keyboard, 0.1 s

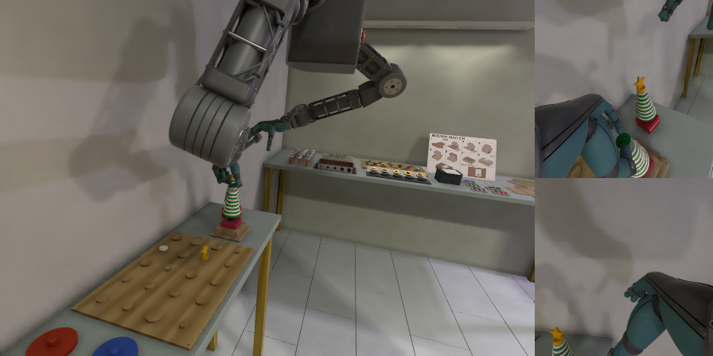R -29 214 1154, -44 79 -42, -86 -24 45, 96, tips 15 -12 123, 21 106 124, 4 106 125, -13 107 122. L -94 318 885, 25 96 12, 68 -8 -73, 10, tips 18 -29 106, 19 -64 108, 6 -45 63, -10 -42 56. Base. Camera 479, 2 30 95, 100 -7 0

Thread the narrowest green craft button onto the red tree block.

L> f6 x10
